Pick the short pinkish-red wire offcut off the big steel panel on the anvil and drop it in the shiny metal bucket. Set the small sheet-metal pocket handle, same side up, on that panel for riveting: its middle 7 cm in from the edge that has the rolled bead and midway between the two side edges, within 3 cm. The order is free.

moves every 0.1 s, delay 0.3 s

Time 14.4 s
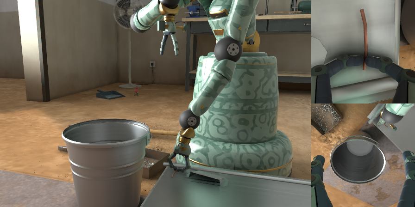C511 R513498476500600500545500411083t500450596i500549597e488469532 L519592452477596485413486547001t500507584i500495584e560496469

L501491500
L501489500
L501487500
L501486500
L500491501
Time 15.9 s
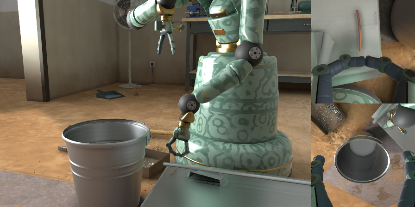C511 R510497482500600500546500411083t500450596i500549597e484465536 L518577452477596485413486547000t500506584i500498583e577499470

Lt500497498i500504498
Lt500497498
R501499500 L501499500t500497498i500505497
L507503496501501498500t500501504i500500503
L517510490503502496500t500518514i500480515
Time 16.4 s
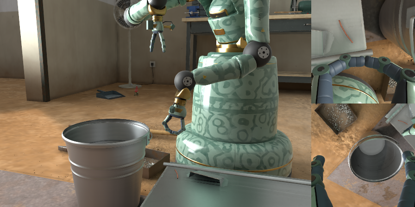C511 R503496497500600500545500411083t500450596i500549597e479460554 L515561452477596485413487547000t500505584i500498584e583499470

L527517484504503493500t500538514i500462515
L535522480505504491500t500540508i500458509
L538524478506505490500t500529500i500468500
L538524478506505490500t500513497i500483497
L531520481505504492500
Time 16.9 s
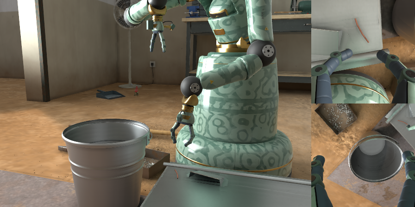C511 R503496497500600500545500411083t500450596i500549597e479460554 L524567447485598490414492550043t500529599i500475599e585498467

L523514486504503494500
L513507492502502496500
hold
hold
hold
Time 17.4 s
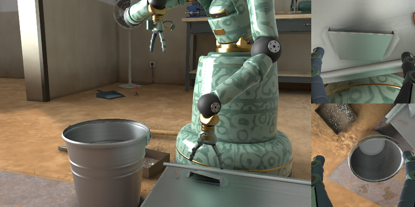C511 R503496497500600500545500411083t500450596i500549597e479460554 L540578437499600500417500556083t500550596i500451597e586496459

hold
hold
L500500501
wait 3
Lt500502499i500497499
Lt500509495i500490495
Lt500517489i500482489
Lt500520485i500479485
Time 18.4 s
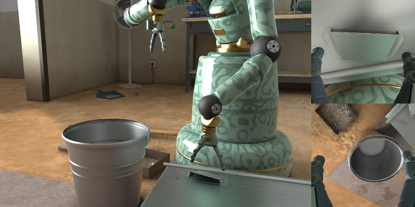C511 R503496497500600500545500411083t500450596i500549597e479460554 L540578437500600500417500556083t500550596i500451597e585496458

Lt500515487i500484486
hold
hold
hold
L500507501500499500500t500502498i500499499
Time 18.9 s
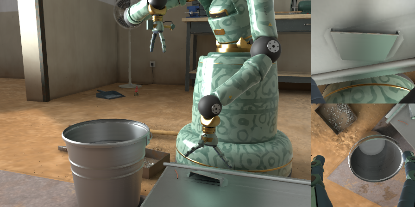C511 R503496497500600500545500411083t500450596i500549597e479460554 L540578437500600500417500556083t500570582i500431584e585496458

L499516501500498500500t500496503i500507505
L499517501500498500500i500507505
L500514500t500496504i500506504
L500513500t500497503i500502500
L500511500t500497502i500499498
L500505500t500498501i500488489
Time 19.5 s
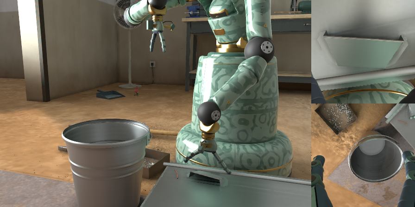C511 R503496497500600500545500411083t500450596i500549597e479460554 L540584438500600500416500554083t500568584i500435588e580497459

Lt500498501i500488489
L501499501t500498501i500496496
Lt500499501i500499499
Lt500499501i500501500
L500499500t500495504i500504503
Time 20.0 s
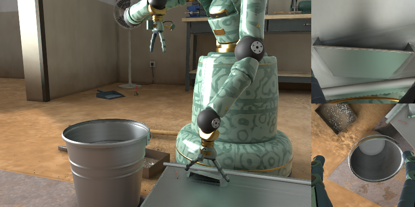C511 R503496497500600500545500411083t500450596i500549597e479460554 L540589437500600500416500554083t500564586i500432585e573496459

Lt500501500i500503502
Lt500496503i500505503
Lt500495503i500505503
Lt500494504i500505503
Lt500494504i500505504
Lt500495503i500505504
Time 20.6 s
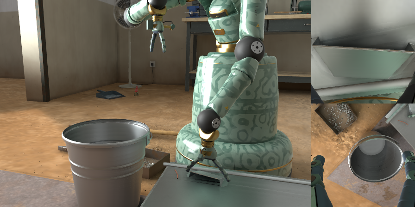C511 R503496497500600500545500411083t500450596i500549597e479460554 L540589437500600500416500554083t500562589i500435587e573496459

Lt500495503i500505504
Lt500496502i500505503
Li500506503
Lt500498501i500506503
Lt500498501
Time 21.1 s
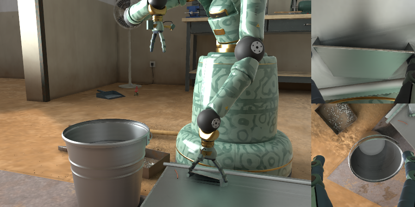C511 R503496497500600500545500411083t500450596i500549597e479460554 L540589437500600500416500554083t500553595i500442592e573496459

Lt500497500i500503502
Lt500498500i500499500
Lt500492502i500513504
Lt500484504i500528506
Lt500477504i500538504
Li500536504
Lt500472502i500540503
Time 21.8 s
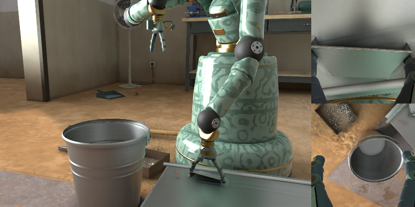C511 R503496497500600500545500411083t500450596i500549597e479460554 L540589437500600500416500554083t500549596i500448595e573496459

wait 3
L501498500
L503491500500499501500
L508484499500497501500
L522485495500495500500e532498496
L535492492500492500500e533495495
L543497490500490500500
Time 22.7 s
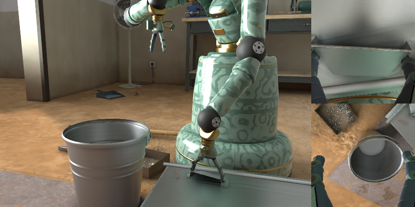C511 R503496497500600500545500411083t500450596i500549597e479460554 L540587437500600500415500553083t500547596i500450596e576497459

L546499489500490500500
L546500489500490500500
L542500490500491500500
L530503493500493500500
L517508497500496500500
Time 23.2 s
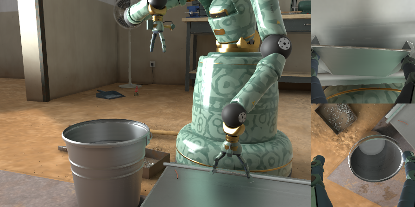C511 R503496497500600500545500411083t500450596i500549597e479460554 L559583433500600500408500540083t500547596i500450596e594494458

L507511498500498500500
L502510499
L500506501
hold
hold
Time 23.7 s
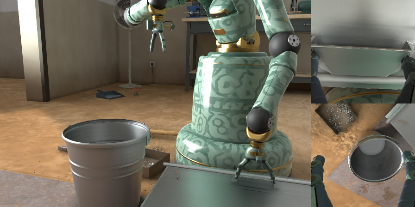C511 R503496497500600500545500411083t500450596i500549597e479460554 L573587429500600500405500530083t500547596i500450596e598493457

Lt500480503i500530505
Lt500493502i500510504
Lt500501500i500499500
Lt500503500i500497499
Lt500505499i500496498
Lt500511494i500492494
Lt500508495i500494496
Li500498499
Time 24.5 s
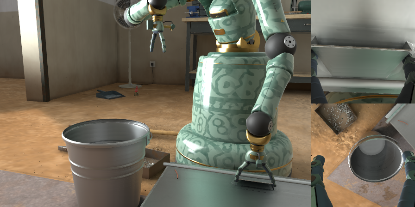C511 R503496497500600500545500411083t500450596i500549597e479460554 L573589429500600500404500530083t500549596i500447595e595494457

hold
L500499500i500502501
Lt500499501
hold
L500497500
